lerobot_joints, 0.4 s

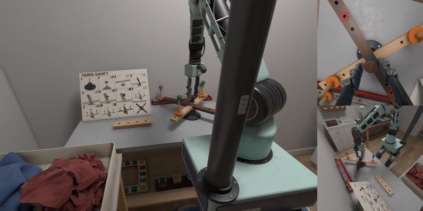R joints -26 32 -36 103 23 52 131, 517 -16 138, 0 -1 -100, -49 87 -1, 45. Torso joints 341. Base. Camera -299 287 487, 89 -11 -44, -14 -99 -3
{"j1.pos": -25.8, "j2.pos": 32.2, "j3.pos": -35.8, "j4.pos": 102.8, "j5.pos": 22.8, "j6.pos": 52.3, "j7.pos": 130.9, "grip.pos": 33, "t1.pos": 341.3, "forward.pos": 0.0, "left.pos": 0.0, "turn_left.pos": 0.0}

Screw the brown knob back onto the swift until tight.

{"j1.pos": -16.8, "j2.pos": 29.6, "j3.pos": -23.7, "j4.pos": 102.6, "j5.pos": 14.4, "j6.pos": 50.9, "j7.pos": 85.5, "grip.pos": 33, "t1.pos": 341.3, "forward.pos": 0.0, "left.pos": 0.0, "turn_left.pos": 0.0}
